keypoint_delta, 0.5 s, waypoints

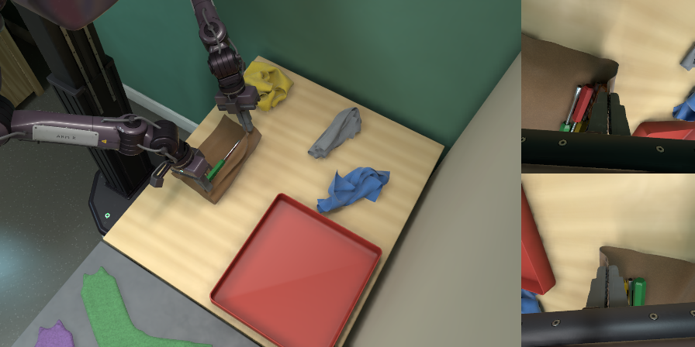R -121 1098 567, 41 90 -14, -77 42 49, 2. L -14 1084 752, 30 90 -31, 90 -37 -24, 2. Base. Camera 1957, 2 88 48, 100 -2 0

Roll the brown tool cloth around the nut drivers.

R473518517521484486530484480 L468522520521484486531485484 B500500500
